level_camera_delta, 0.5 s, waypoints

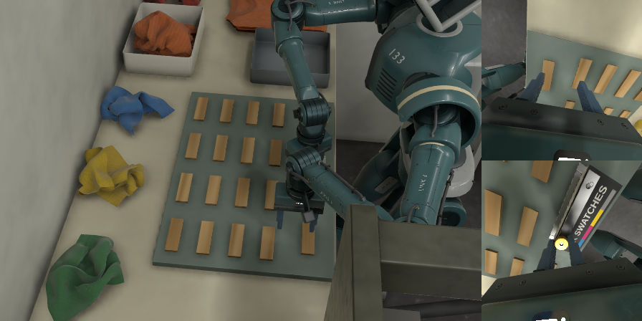R 189 1241 1146, 0 100 1, 85 -1 52, 24. L 150 1210 948, 0 100 0, -99 0 11, 64. Base. Camera 1334, 1 72 69, 100 -2 0

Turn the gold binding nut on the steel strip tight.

R499500500500500500511 L500500500 B500500500
